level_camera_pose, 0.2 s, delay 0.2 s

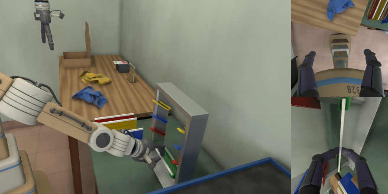R 104 535 580, 67 59 46, -55 80 -22, 0, tips 0 -5 145, 0 9 146. L -444 220 934, 0 100 0, 60 0 -80, 126, tips 0 75 146, 0 -74 147. Base. Camera 574, 4 44 90, 100 -8 0
R526634395567559546445580478000t500500500i500500500 L389555484500600500560500420126t500500500i500500500 B500500500

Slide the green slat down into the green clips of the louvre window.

R525634395567559545444580477000t500527483i500460472 L390555484500600500560500420126
